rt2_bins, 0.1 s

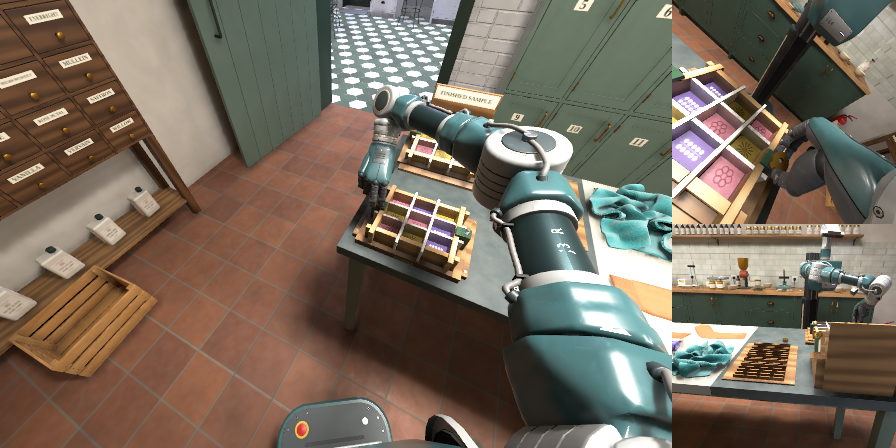R 579 -170 90, -2 0 -100, -91 42 2, 21, tips 15 29 124, 24 65 126, 6 64 125, -10 41 64, -21 40 58. Base. Camera 130 -11 556, 62 -6 -78, -10 -99 0

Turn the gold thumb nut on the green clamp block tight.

0 128 128 128 127 127 117 241 128 128 128 128 128 128 128 128 128 128 128 127 128 128 128 128 128 128
